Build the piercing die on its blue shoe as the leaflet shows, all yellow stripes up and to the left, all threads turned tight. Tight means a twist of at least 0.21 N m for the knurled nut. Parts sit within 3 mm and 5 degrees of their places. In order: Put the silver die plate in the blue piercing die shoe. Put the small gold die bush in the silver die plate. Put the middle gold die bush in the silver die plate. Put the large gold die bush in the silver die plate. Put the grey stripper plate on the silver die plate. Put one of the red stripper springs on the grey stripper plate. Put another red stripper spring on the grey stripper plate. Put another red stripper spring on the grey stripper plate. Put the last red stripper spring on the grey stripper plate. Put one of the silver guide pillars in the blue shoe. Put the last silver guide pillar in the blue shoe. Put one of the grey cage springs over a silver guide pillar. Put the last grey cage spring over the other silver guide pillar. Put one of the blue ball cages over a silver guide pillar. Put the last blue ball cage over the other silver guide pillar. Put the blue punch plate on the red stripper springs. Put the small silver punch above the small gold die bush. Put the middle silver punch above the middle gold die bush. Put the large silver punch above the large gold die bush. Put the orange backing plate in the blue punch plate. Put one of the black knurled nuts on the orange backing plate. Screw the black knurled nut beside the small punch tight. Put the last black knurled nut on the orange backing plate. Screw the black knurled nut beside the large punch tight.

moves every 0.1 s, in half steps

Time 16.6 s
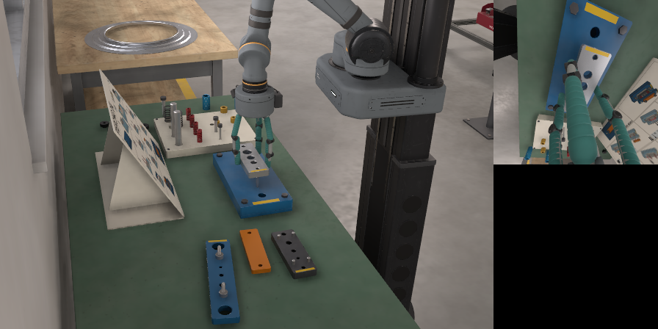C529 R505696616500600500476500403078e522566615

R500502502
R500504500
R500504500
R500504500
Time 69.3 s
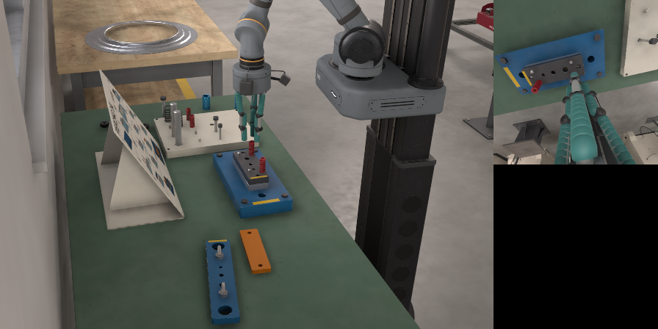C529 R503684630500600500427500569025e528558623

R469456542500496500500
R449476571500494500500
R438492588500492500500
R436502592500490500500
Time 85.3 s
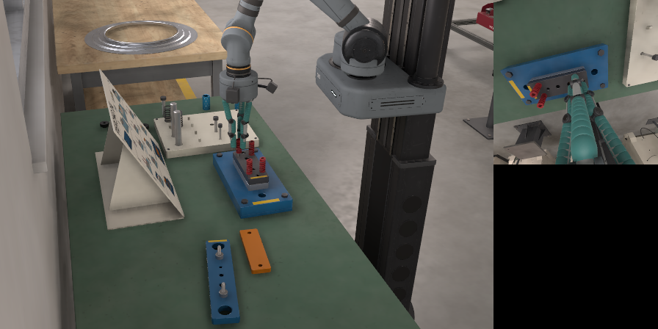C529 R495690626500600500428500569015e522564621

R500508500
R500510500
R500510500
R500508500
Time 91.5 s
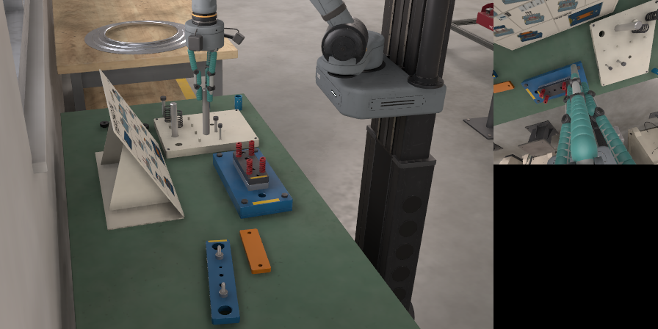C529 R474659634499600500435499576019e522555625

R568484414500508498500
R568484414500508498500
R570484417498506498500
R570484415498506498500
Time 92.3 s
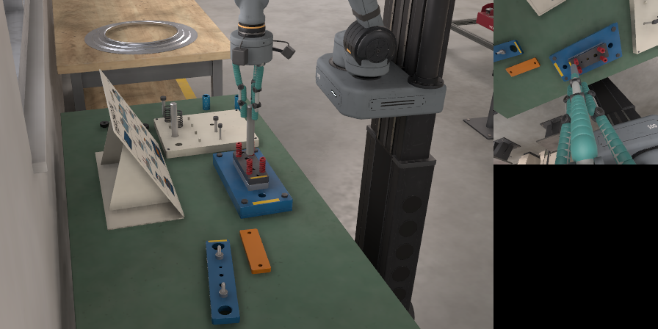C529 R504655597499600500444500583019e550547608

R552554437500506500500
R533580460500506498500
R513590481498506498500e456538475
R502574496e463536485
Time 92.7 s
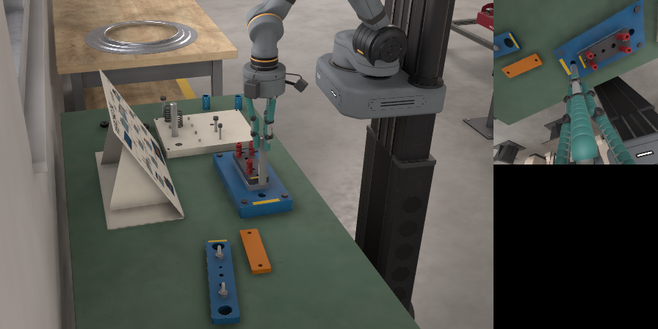C529 R510673589500600500448500585019e547553601

R500546502
R502520502
hold
hold
R498498502
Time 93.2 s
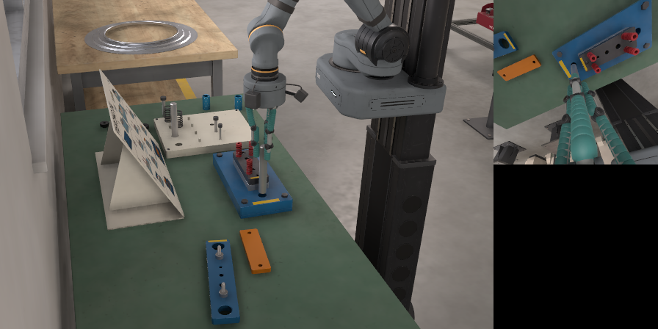C529 R510677589500600500448500585019e543556600

hold
hold
R500500500
R500504500
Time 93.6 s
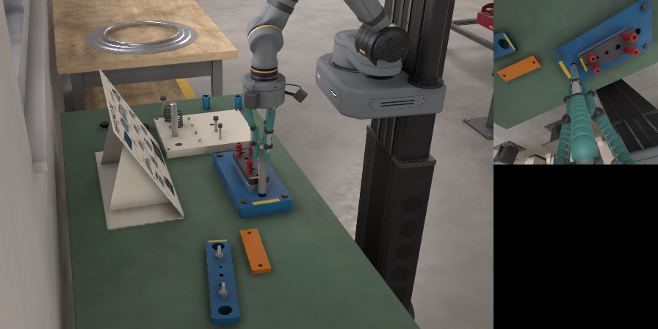C529 R510678589500600500448500585019e543556600

R500508500
R500508500
R500508500
R502510500
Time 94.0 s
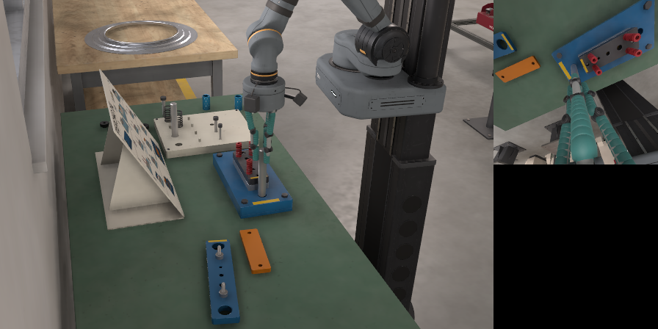C529 R510680589500600500448500585019e541557600

R500510500
R500508500
R500508500
R500508500
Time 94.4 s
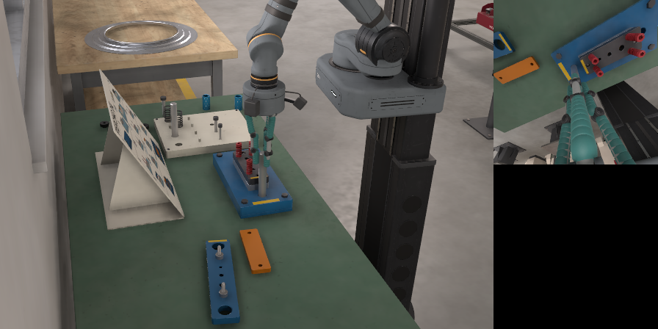C529 R510683589500600500448500585019e540559599

R500508500
R500508500
R500510500
R500510500
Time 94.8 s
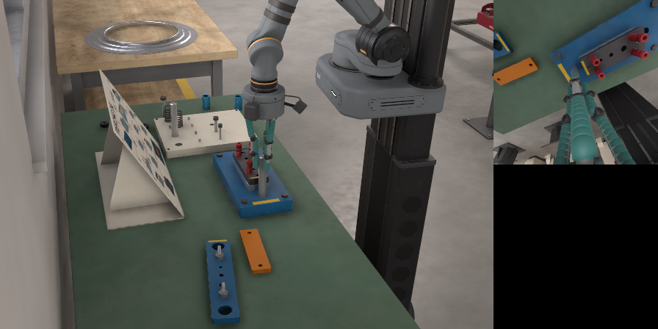C529 R510685589500600500448500585019e538560599

R500506500
hold
hold
R500500500500500500511
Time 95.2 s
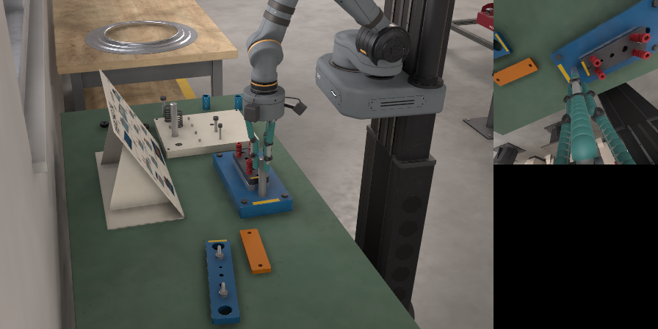C529 R510686589500600499448500585019e538561598

hold
hold
hold
R502496500
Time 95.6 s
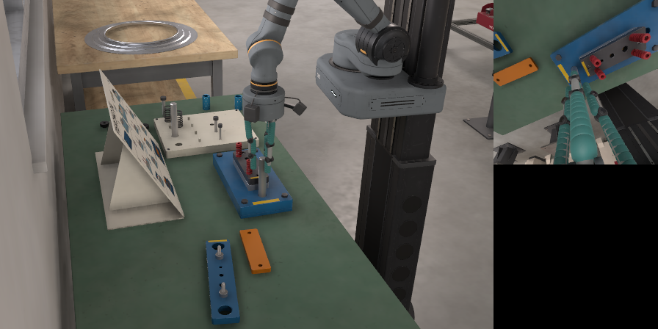C529 R510686589500600500448500585030e538561598

R502482500
R500466502
R496448506
R489440515
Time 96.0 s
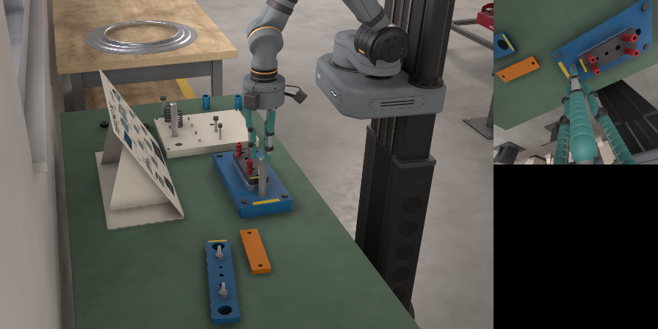C529 R509677590500600499448500585030e542556600

R471452540500498500500
R449470567500496500500
R436488584500494498500
R434498590500492498500
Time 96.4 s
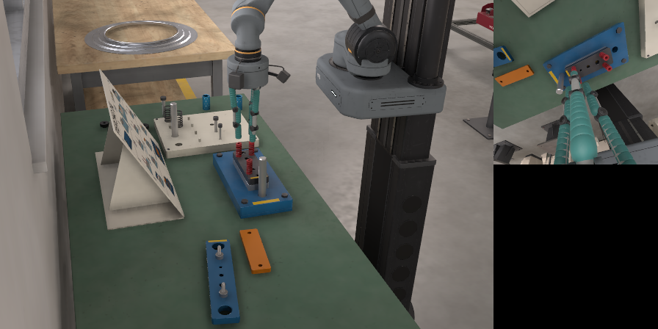C529 R499671605500600499445501583030e539553608

R436500590500492500500
R436500590502492502500
R436500590502494500500
R436500590500492500500e453518547
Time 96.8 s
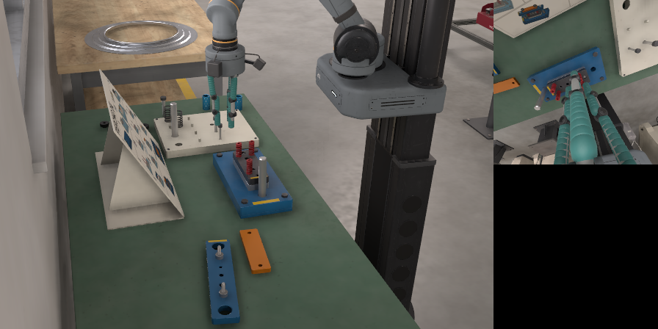C529 R486671623500600499441500581030e527555618

R436500590500492500500
R438500590502492502500
R434502588502492502500
R434502588500492502500
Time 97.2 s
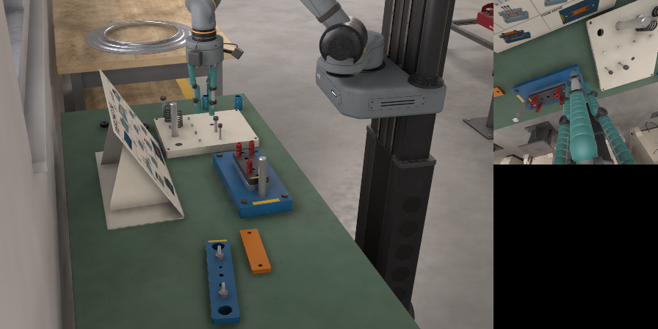C529 R470671645500600499435501576030e515560629

R434500590500492502500
R436500590500492502500
R436500588500492502500
R436500588502494502500
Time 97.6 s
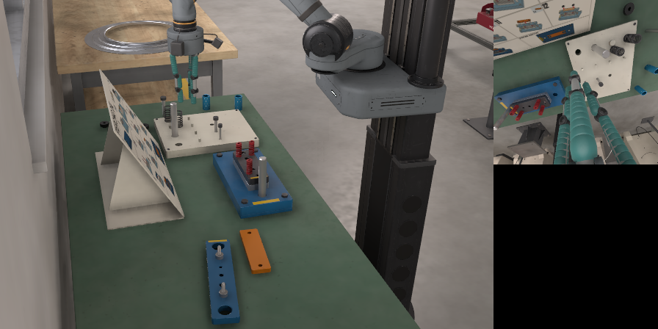C529 R456671665500600499430501572030e503565643

R436504588502494502500
R442510582500494502500
R458516559
R476518532500498502500
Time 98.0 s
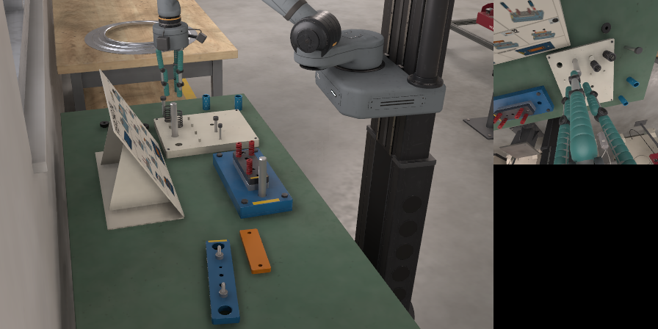C529 R446674680501600499428501570030e492572655

R489512511
hold
hold
hold
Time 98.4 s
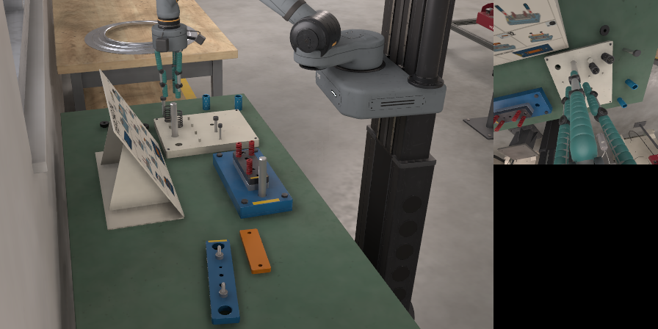C529 R445675681500600499428500569030e491574657

R500514500
R500530500
R500544500e492532501
R500550500e494534500
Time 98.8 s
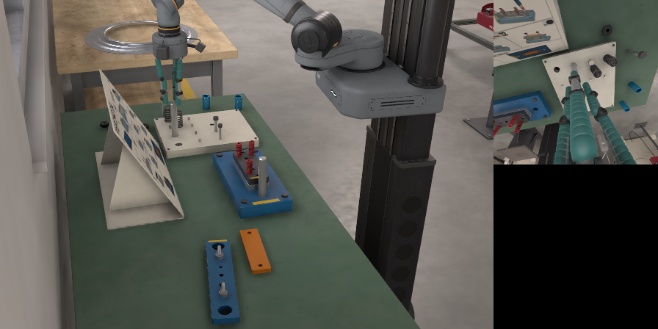C529 R445682681500600499428501569030e490577657

R500546498e490526503
R500536500502500500484
R500522502
R500510500
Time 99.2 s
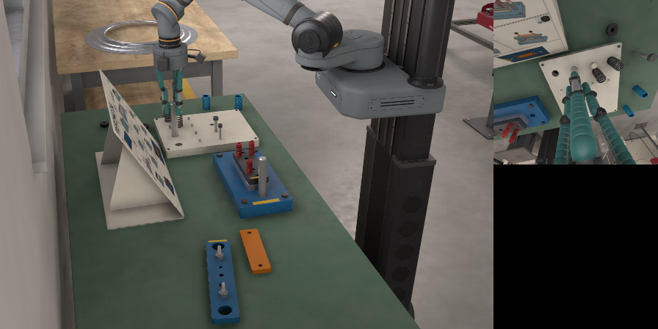C529 R445689681500600500428500569023e488582658

hold
hold
hold
R500498500500500500493
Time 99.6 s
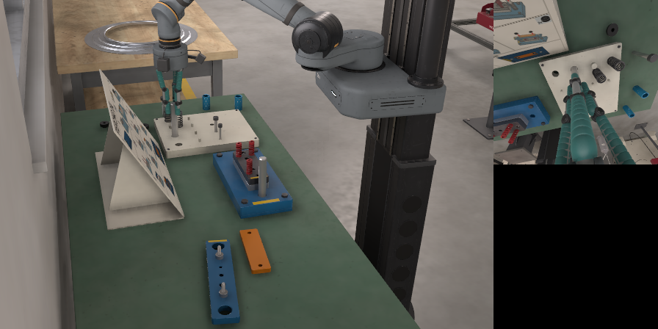C529 R445689681500600500428500569019e488582658

hold
hold
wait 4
R500486500
R502476500
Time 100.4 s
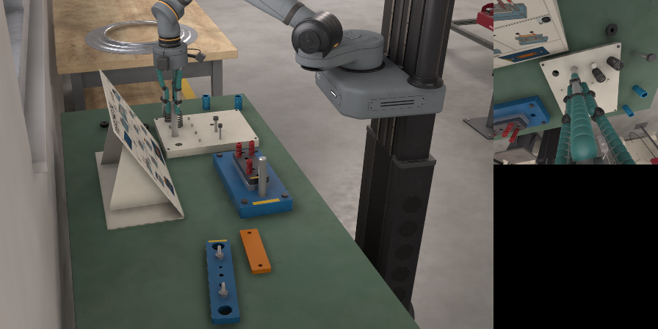C529 R445687681500600500428500569019e488582657

R502470500
R500468500
R500464502
R502462500
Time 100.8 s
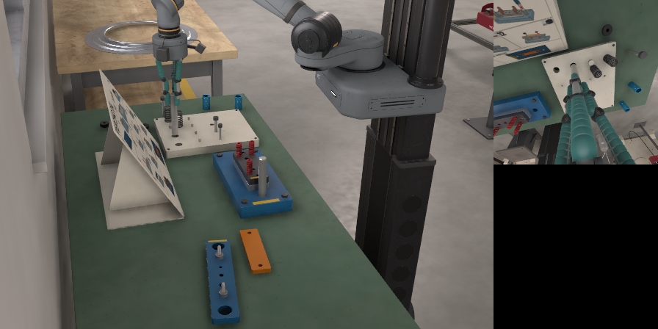C529 R445680681500600500428500569019e490577657

R515456489500498500500
R532456474500496500500
R555468456500494500500
R574482441500490500500
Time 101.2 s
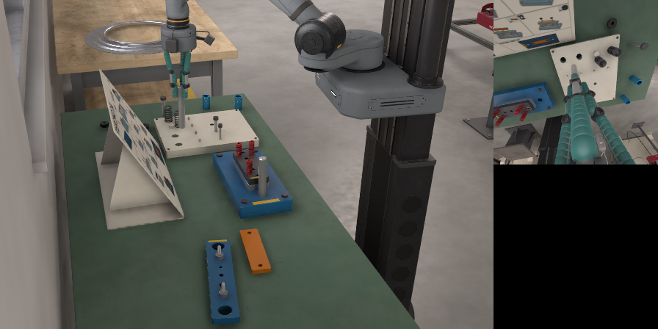C529 R451673676499600500426499567019e497569652

R583492435500488498500
R585496434498486496500
R585498436498486496500
R584498438500486498500
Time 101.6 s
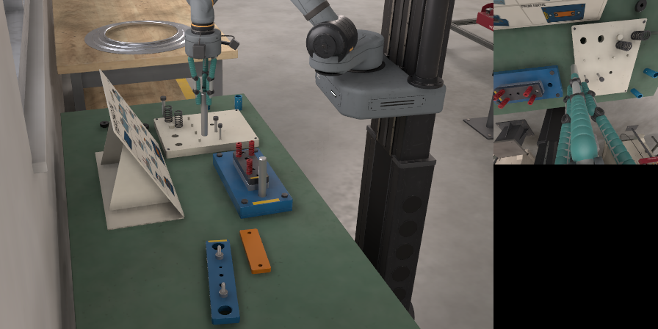C529 R469672661499600500420499559019e511561641

R585498436500486498500
R585500434500488498500e561478454
R580506437500488496500e555484462
R574512443498490496500e540490471
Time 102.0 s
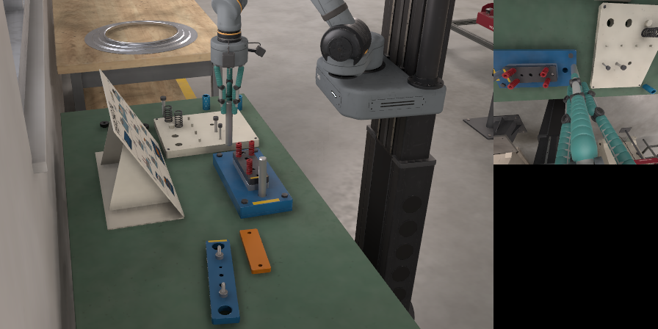C529 R490674645499600500413499550019e524555631

R551520461498494498500e523498484
R527524482
R509516493500498498500
R500504498
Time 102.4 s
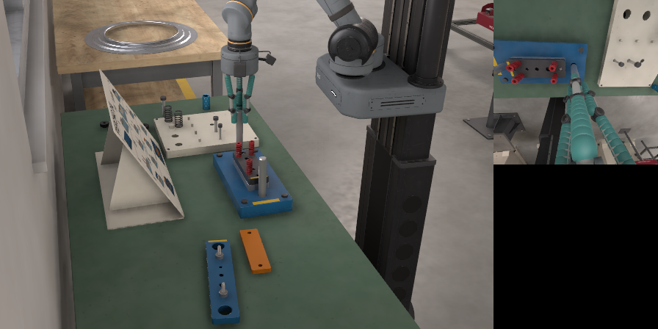C529 R495678641500600500412500548019e527556629

hold
hold
R500500500
R500504500
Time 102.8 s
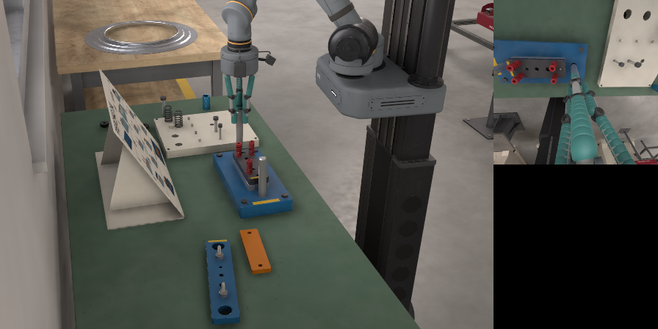C529 R495678641500600500412500548019e526556629

R502508500
R502510500
R502510500
R500508500
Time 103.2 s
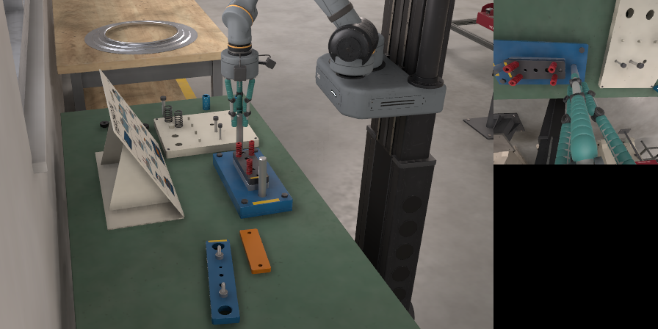C529 R495681641500600500412500548019e525557630

R500508500
R500508500
R500510500
R500510500
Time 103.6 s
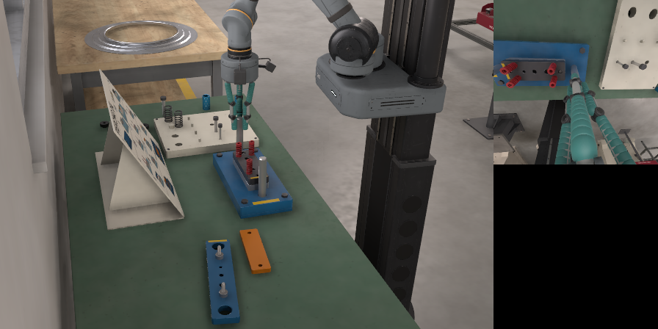C529 R495683641500600500412500548019e524558630

R500508500
R500508500
R502508500
R502510500
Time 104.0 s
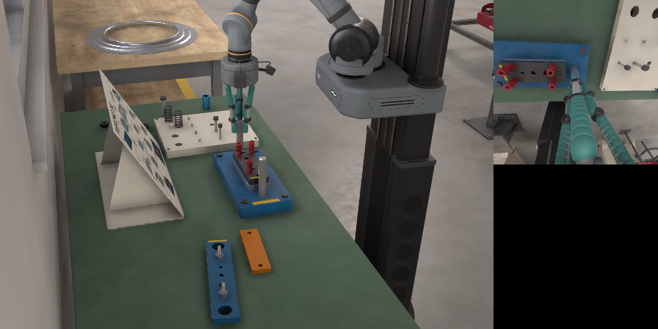C529 R495685641500600500412500548019e522560631

R500508500
R500502500
hold
hold
R500500500500500500511
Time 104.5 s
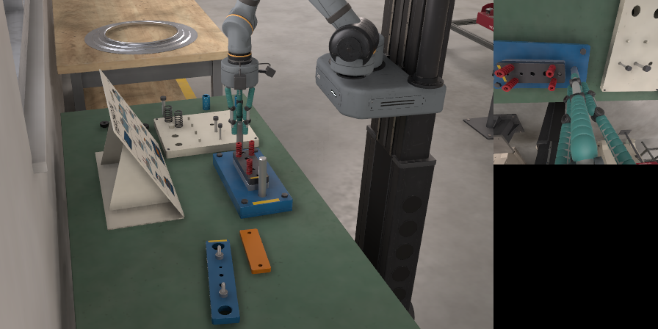C529 R495686641500600500412500548019e521561631

hold
R500498500
hold
hold
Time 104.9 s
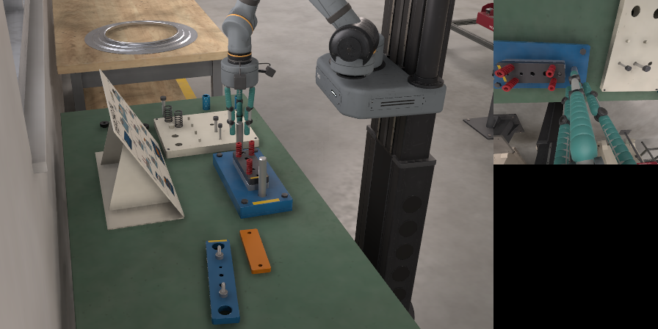C529 R495686641500600500412500548030e521561631

hold
R500492500
R500478500
R500460502
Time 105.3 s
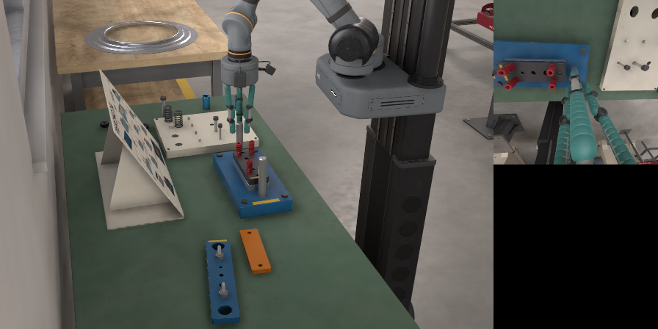C529 R495684641500600500412500548030e523559630

R498446504
R483448519500502500500
R459464545500506500500
R441486566498508498506
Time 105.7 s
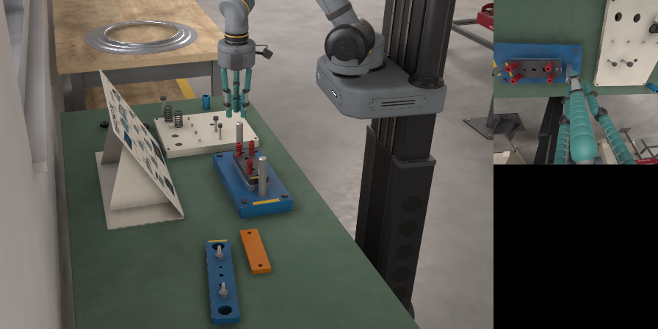C529 R491673646499600500413499550030e526554631

R433502576498508498500
R430508579500508500500
R433508578500510502500
R433508578500510502500
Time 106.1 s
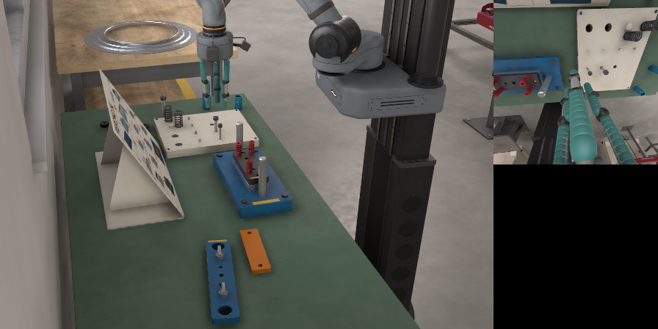C529 R477674663501600499417501556036e513560642

R430508579502512502500
R430510579502512502500e452538551
R431510577500510502500e452544553
R433510578500510502500
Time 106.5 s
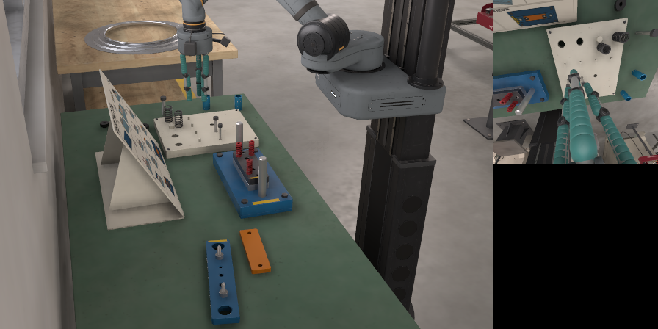C529 R462676680501600499422501562036e501569654

R433514578500510502500
R437528572502510502500
R446548560502508504500
R463554540500506504500
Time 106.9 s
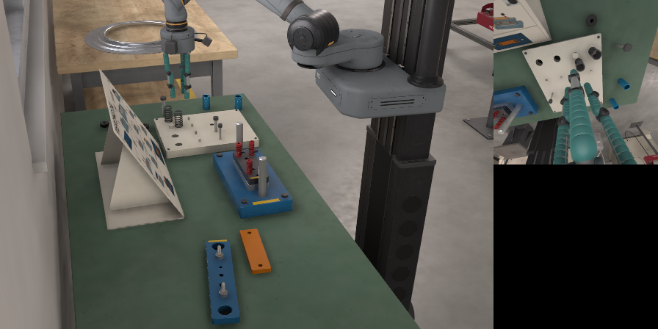C529 R448683696501600499427501568036e490580667

R483546519
R494530504502502502500
R500512498
hold
